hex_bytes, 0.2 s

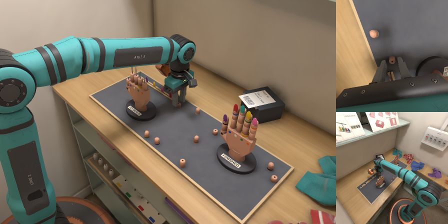R 39 709 879, 0 100 0, -72 0 -70, 31. Camera 1604, 0 66 75, 100 0 0

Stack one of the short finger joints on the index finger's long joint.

803808857800800800B83
